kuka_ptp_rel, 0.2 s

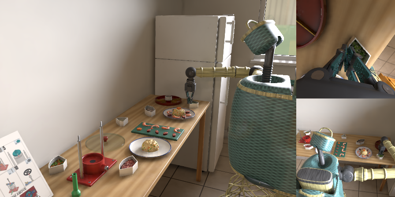R joints 152 85 28 109 -86 -89 -74, 589 -596 47, 0 0 -100, -99 -10 0, 5. Torso joints 456. Base. Camera 35 1391 717, 40 -87 -30, -91 -42 0

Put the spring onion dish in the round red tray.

PTP_REL {A1 0.12, A2 0.01, A3 0.05, A4 0.04, A5 0.04, A6 -0.16, A7 0.03}
GRIP(0.0)
